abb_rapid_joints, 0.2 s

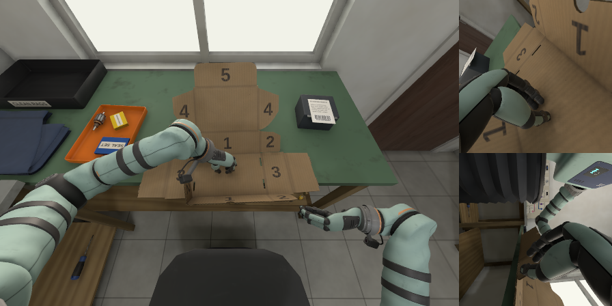R joints -11 11 24 128 141 -119 -73, 295 -211 788, 54 58 -61, -38 81 44, 14, tips 13 26 105, 18 52 105, 3 52 105. L joints 54 38 -49 116 85 -83 12, 422 19 775, 6 5 -100, -11 99 4, 13, tips 13 -26 105, 17 -51 105, 3 -52 105. Torso joints 164. Base. Head 0 45. Camera 188 -1 1262, 52 0 -85, 0 -100 0
T_ROB_R: MoveAbsJ [-10.6,11.3,24.3,128.3,140.5,-119.3,-73.1], vmax, fine, tool0;
T_ROB_R: g_MoveTo 13.6;
T_ROB_R: Set_thumb [13.3,26.1,104.9];
T_ROB_R: Set_index [17.9,52.5,105.4];
T_ROB_R: Set_middle [3.5,52.1,105.5];
T_ROB_L: MoveAbsJ [53.7,38.4,-48.7,115.9,84.6,-83.3,11.7], vmax, fine, tool0;
T_ROB_L: g_MoveTo 12.8;
T_ROB_L: Set_thumb [12.8,-26.2,104.9];
T_ROB_L: Set_index [17.3,-51.0,104.5];
T_ROB_L: Set_middle [3.1,-52.2,105.4];
Set_torso [163.9];
Set_base [0.0,0.0,0.0];
Set_head [0.0,45.1];

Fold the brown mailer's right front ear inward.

T_ROB_R: MoveAbsJ [-12.9,10.1,21.5,129.6,136.6,-115.5,-79.7], vmax, fine, tool0;
T_ROB_R: g_MoveTo 14.1;
T_ROB_R: Set_thumb [13.7,25.9,104.7];
T_ROB_R: Set_index [18.0,52.9,106.1];
T_ROB_R: Set_middle [3.5,52.3,105.5];
T_ROB_L: MoveAbsJ [53.5,38.4,-49.0,115.5,84.2,-83.4,11.4], vmax, fine, tool0;
T_ROB_L: g_MoveTo 13.8;
T_ROB_L: Set_thumb [12.2,-25.6,104.5];
T_ROB_L: Set_index [17.9,-52.0,105.3];
T_ROB_L: Set_middle [3.1,-52.6,105.7];
Set_base [-0.2,0.1,0.0];
